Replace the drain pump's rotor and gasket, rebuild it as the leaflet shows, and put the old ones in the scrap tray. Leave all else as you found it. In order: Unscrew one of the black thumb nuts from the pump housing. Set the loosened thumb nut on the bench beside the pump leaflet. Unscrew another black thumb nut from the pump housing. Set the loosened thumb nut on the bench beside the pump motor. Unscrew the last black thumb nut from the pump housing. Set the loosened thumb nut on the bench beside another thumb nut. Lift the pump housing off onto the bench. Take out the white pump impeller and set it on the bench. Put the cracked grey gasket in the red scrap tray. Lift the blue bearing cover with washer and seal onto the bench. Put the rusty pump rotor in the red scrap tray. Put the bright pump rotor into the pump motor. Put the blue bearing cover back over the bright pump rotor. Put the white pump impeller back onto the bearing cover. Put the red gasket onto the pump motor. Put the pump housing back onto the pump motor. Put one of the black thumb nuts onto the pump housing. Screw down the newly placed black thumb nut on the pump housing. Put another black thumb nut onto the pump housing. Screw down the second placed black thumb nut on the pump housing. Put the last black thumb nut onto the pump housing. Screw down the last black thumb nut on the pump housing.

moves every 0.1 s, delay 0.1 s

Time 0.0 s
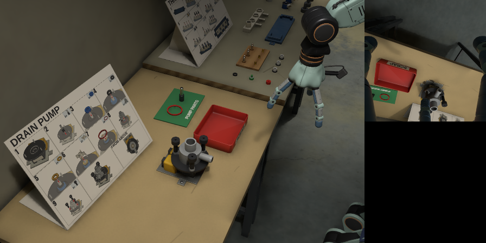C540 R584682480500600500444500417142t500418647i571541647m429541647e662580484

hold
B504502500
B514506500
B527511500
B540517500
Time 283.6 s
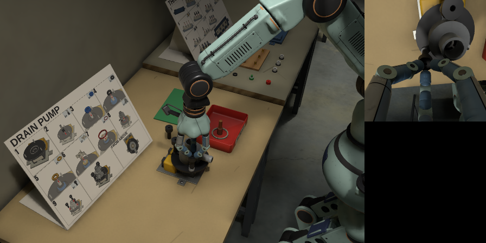C540 R509711463499600500588501547011t500489646i512510649m489507649e580600480

R500500500500493500500
R500500500500470500500
R500500500500450500500
R500501500500441500500
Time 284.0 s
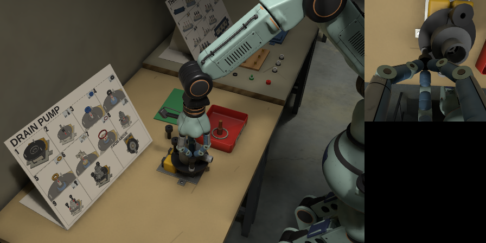C540 R509711463499600500571501571008t500488647i510506647m490506647e580600480

R500501500500440499500
R500500500500440499500
R500500500500440500500
R500501500500440500500
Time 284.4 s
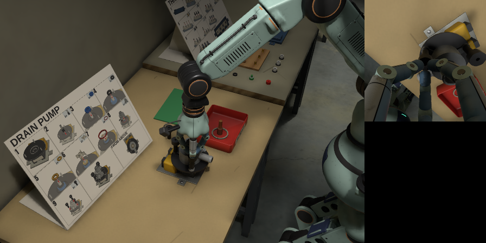C540 R509711463500600500489500599008t500488647i510506647m490506647e579601480

R500501500500440500500
R500500500500441500500
R500500500500440500500
R500500499500440499500
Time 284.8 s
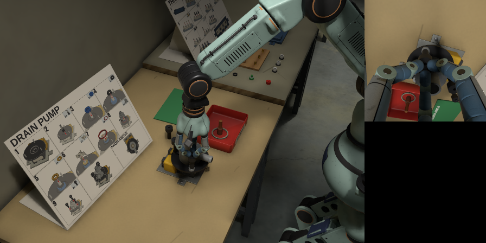C540 R509711463500600500416500554008t500488647i510506647m490506647e579601480

R500501499500440499500
R500501500500440500500
R500501500500440500500
R500500500500440500500
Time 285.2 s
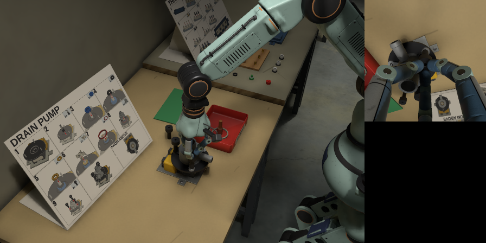C540 R509711463500600500405500468008t500488647i510506647m490506647e579601480

R500500500500440500500
R500500500500441500500
R500500500500440500500
R500500500501440500500
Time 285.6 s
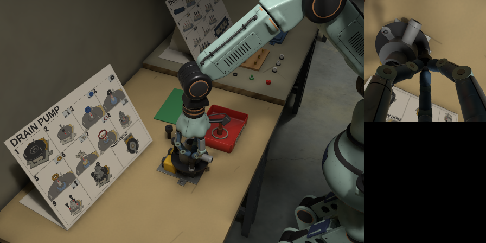C540 R509711463500600500467500406008t500488647i510506647m490506647e579601480

R500500500501441500500
R500500500500440500500
R500500500500440500500
R500501500500441500500
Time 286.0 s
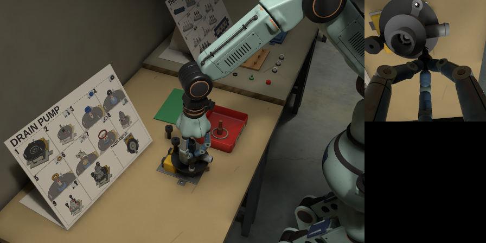C540 R509711463500600500553500415008t500488647i510506647m490506647e579600480

R500501500500441500500
R500500500500440500500
R501502500500448500500
R500508500500470500500
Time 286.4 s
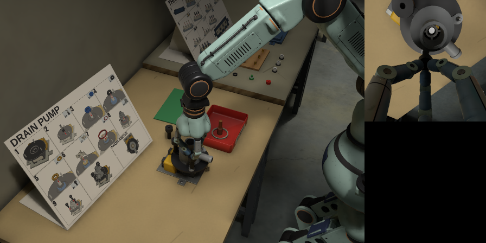C540 R509711463499600500599500487008t500488647i510506647m490506647e579600480

R500512500500498500500
R500512500500528500500
R499512500500550500500
R499512500500560499500
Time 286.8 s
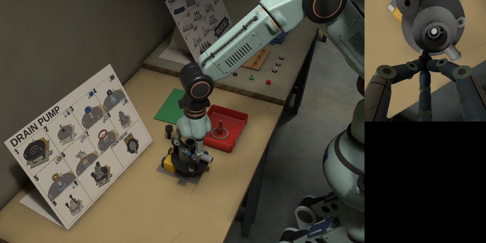C540 R509712463499600500597501476008t500488646i510506646m490506646e579601480

R500511500500562499500
R500511500500562499500
R500512500500561500500
R500511500500561500500
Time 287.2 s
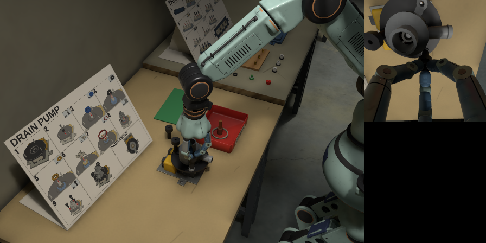C540 R509712462499600500541500409008t500488646i510506646m490506646e579601480

R500511500500561499500
R500511500500561499500t500500501
R501511500500561499500m500501501
R501511500500561499500
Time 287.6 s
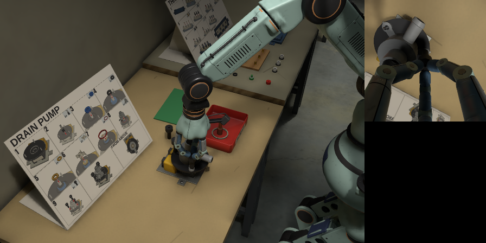C540 R509712463499600501455500411007t500488646i510506646m490506646e579601480

R501512500500561499500
R501512500500561500500
R501512500499561500500t500499501
R500512499499561499500
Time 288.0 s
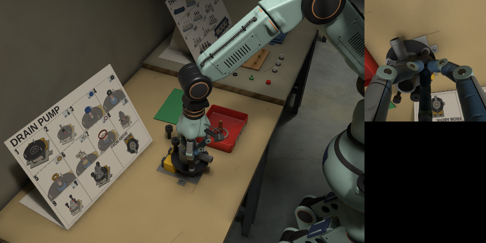C540 R509712463500600501402500479007t500489646i510506646m490506647e579601480

R500512499500561499500i500499501
R500512499500561500500
R500512499500561500500t500498501
R500512499500562499500i501499501
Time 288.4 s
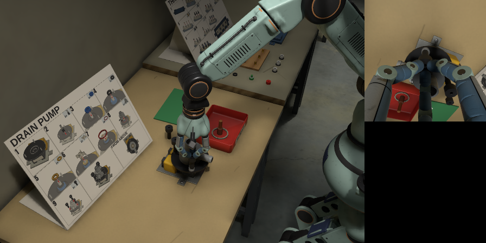C540 R509712463500600500423500564007t500489647i510506647m490506647e579601480

R500512499500561499500
R500512499500561500500
R500512499500561500500
R500512499500561500500
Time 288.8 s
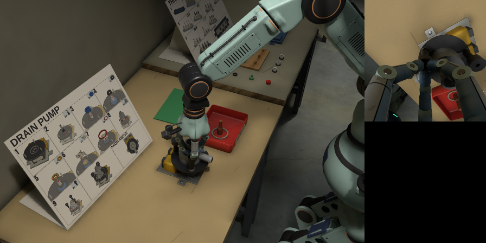C540 R509712463500600500502500600007t500489646i510506647m490506646e579601480

R500512499500561500500t500498501
R500512499500561500500
R499509499499554499500
R499502500499532499500
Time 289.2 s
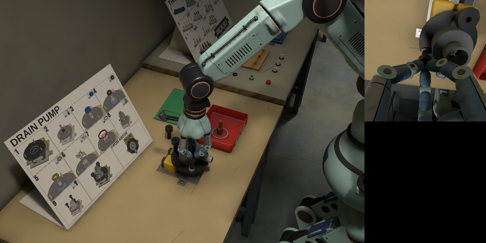C540 R509712463499600500578501562007t500489647i510506647m490506646e579601480

R499497500t500498501
R500496499
Rt500501500
Rt500501499i500500499
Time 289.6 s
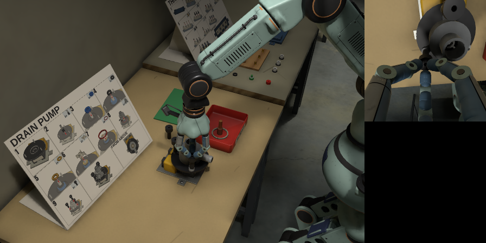C540 R509711462500600499588501548009t500487647i511505647m490506647e580600480

Rm500499499
R500500500500493500500
R500500500500471500500i500501500
R500500500500450500500
